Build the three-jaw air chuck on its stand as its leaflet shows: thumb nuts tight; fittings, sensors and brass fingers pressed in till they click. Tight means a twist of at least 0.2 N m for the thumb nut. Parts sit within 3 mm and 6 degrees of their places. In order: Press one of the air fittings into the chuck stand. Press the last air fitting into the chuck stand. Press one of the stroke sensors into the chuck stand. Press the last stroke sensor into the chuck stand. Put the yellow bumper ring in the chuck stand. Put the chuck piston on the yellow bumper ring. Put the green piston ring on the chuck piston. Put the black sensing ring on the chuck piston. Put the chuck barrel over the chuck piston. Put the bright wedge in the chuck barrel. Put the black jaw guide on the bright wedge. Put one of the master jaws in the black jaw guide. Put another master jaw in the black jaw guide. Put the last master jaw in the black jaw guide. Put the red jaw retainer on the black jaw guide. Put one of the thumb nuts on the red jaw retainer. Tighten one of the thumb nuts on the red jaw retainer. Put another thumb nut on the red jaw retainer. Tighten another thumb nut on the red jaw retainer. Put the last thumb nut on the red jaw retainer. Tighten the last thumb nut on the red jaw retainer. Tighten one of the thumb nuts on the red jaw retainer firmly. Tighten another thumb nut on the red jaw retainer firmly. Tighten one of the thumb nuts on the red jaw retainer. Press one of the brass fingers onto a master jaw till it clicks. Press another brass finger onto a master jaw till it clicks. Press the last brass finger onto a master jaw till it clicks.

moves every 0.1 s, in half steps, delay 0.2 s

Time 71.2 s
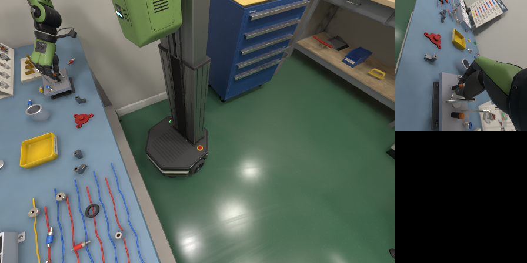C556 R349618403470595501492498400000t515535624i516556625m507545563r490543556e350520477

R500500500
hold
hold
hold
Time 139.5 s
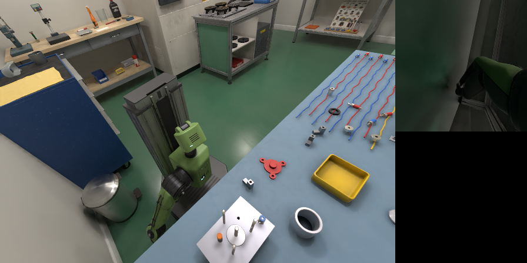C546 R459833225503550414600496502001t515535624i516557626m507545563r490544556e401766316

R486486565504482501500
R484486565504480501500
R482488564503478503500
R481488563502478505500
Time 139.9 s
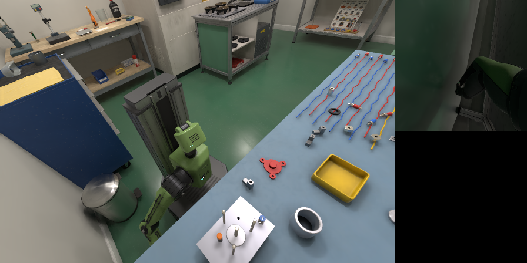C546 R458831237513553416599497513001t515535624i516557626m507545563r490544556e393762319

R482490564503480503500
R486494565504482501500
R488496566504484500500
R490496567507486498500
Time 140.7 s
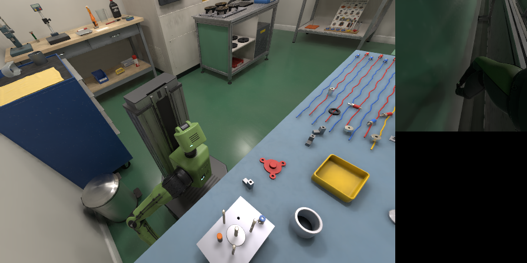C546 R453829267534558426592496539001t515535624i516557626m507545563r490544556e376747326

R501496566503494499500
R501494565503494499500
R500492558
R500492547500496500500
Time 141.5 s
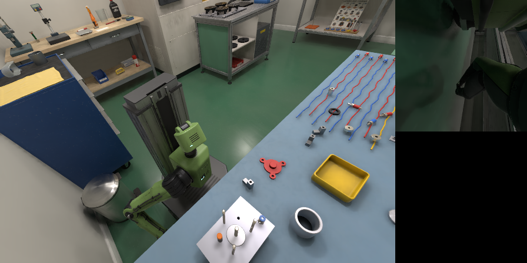C546 R453827289539560430589495546001t515535624i516557626m507545563r490544556e372744336

R498498499
R500494500
R500486500e501488498
R500480500e501480498
R500474500e501474498
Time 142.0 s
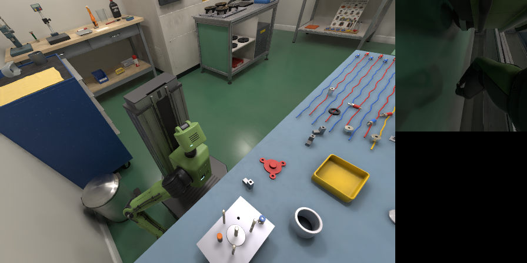C546 R453826289540560430589495546001t515535624i516557626m507545563r490544556e372742336

R500468500e500468500
R500460500e501460498
R498454499e499454497
R498450499e498450493
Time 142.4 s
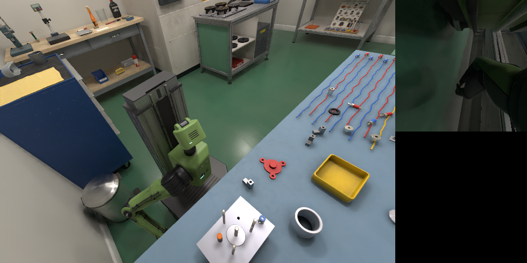C546 R453821289540560430589495546001t515535624i516557626m507545563r490544556e372738336

R498444499e497448490
R500444500e497448490
R497448501e498452495
R497448501e499452497
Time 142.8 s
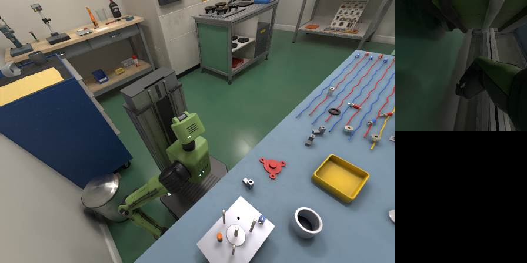C546 R453811289540560431588494547001t515535624i516557626m507545563r490544556e371727335

R498446499e500452496
R498448499e499454497
R496450500e500454500
R496452500498504499500e500456500
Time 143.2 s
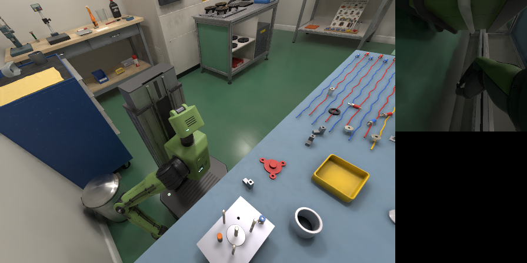C546 R453800289541560431588494547001t515535624i516557626m507545563r490544556e371717335

R498450499e500454500
R498448499e501454498
R498448499e499454497
R497448501e499452497
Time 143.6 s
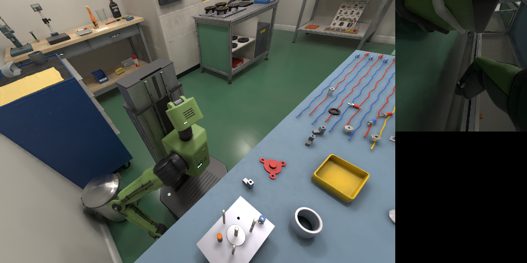C546 R453789289541560431588494547001t515535624i516557626m507545563r490544556e371705335

R497448501e499454497
R496452499e500456500
R496450499e500454500
R498448499e499454497
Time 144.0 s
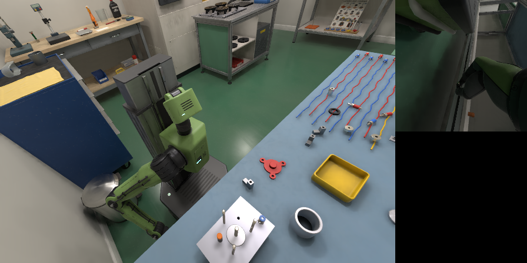C546 R453780289541560431588494547001t515535624i516557626m507545563r490544556e371697335

R497448501e499452497
R497448501e499454497
R497448501e499454497
R498448499e499454497
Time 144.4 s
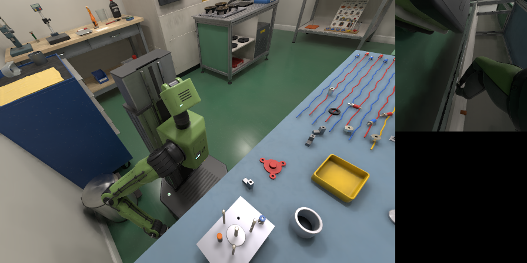C546 R453770289541560431588494547001t515535624i516557626m507545563r490544556e371687335

R496450499e501454498
R496450499e500456500
R497452501e500456500
R497450501e500454500
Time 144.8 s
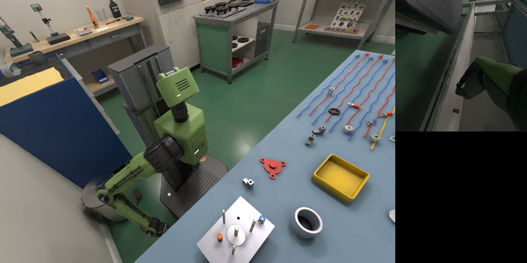C546 R453759289541560431588494547001t515535624i516557626m507545563r490544556e371675335

R498448499e499454497
R498448499e500452496
R498450499e500454500
R498450499e500454500
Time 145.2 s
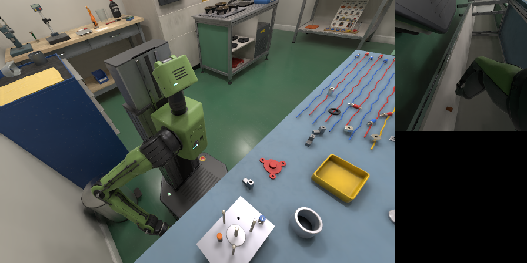C546 R453750289541560431588494547001t515535624i516557626m507545563r490544556e371667335

R498448499e499454497
R497450501e499454497
R497450501e500454500
R497454501e501456503
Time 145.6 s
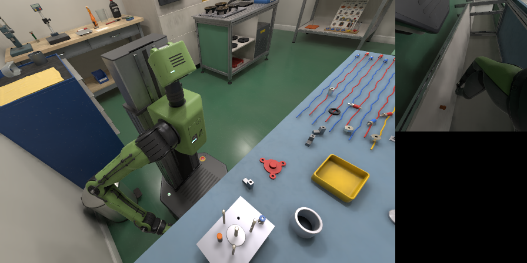C546 R453740289541560431588494547001t515535624i516557626m507545563r490544556e371657335

R498460499e502460507
R498466499e502466507
R500474500e501476503
R500484500e500484500
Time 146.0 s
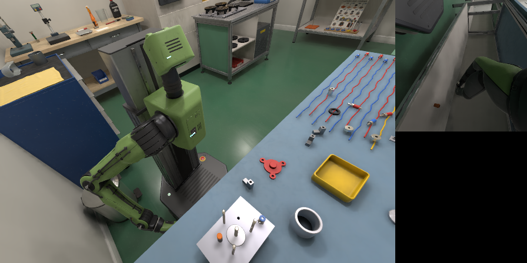C546 R453731289540560430589494546001t515535624i516557626m507545563r490544556e371648336

R502490501e500492500
hold
hold
R500500500
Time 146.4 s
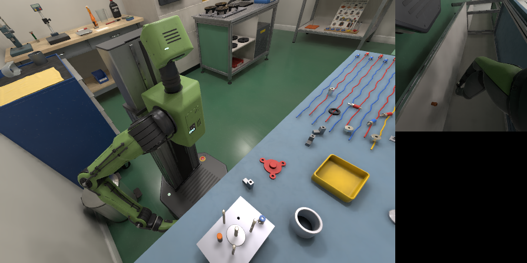C546 R453727289540559430589494546001t515535624i516557626m507545563r490544556e372644336

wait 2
R500498500t501511497i502486495
R500494500
R500488500
R500482500e500482500
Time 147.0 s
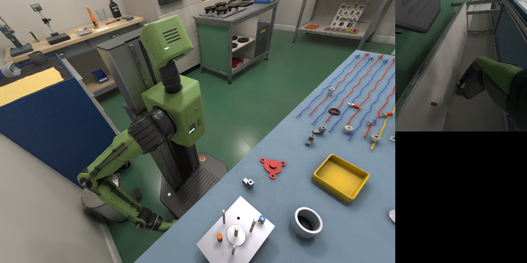C546 R453727289540559430589494546001t515535624i516556626m507545563r490544556e372644336

R500476500e500476500
R500468500e500468500
R500462500e500462500
R500456500e499458497
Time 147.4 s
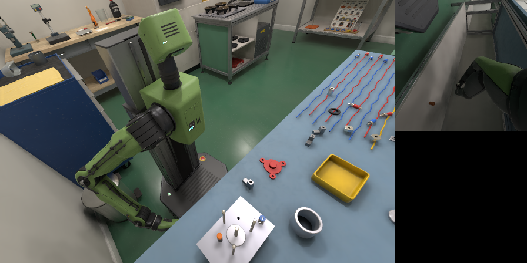C546 R453722289540559430589494546001t515534624i516556626m507545563r490544556e372638336

R500450500e498452495
R500446500e496448492
R500444500e497448490
R500446500e498450493
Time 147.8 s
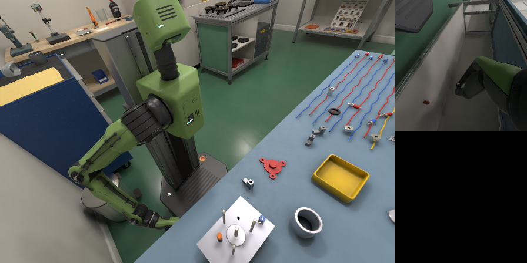C546 R453713289540560430588494546001t515534624i516556626m507545563r490544556e372631336

R497448501e499452497
R497448501t502513496i502488496e499452497
R497450501e499454497
R496448499e499454497
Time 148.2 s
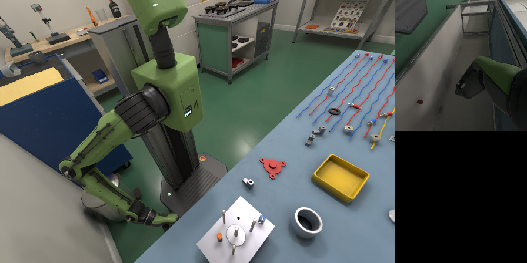C546 R453701289541560431588494547001t515534624i516556626m507545563r490544556e371618335

R496448499e499452497
R498448499e499454497
R497448501e500454500
R497452501e499456502
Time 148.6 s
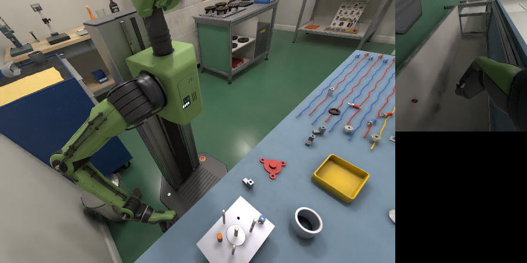C546 R453692289541560431588494547001t515535624i516556626m507545563r490544556e371610334

R496452500e500456500
R498450499e501454498
R498448499e499452497
R498448499e500452496
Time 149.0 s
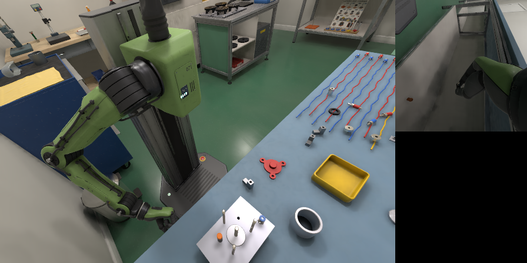C546 R453681289541560431588494547001t515535624i516556626m507545563r490544556e371598335

R498450499e500454500
R497450501e500454500
R497450501e500454500
R497448501e499452497
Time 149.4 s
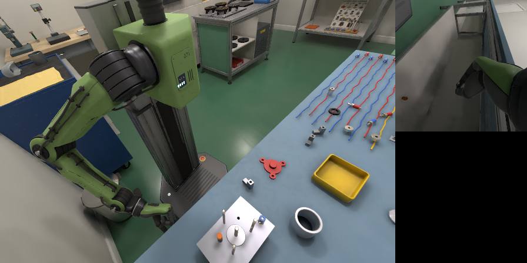C546 R453672289541560431588494547001t515535624i516556626m507545563r490544556e371590335

R498448499e499454497
R498450499e501454498
R498450499e500456500
R497448501e499454497
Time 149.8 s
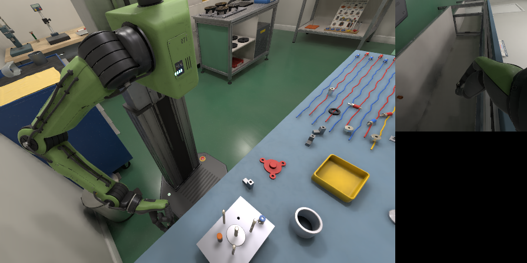C546 R453661289541560431588494547001t515535624i516556626m507545563r490544556e371578335

R497450501e501454498
R498450499e499454497
R498450499e501454498
R498450499e501454498
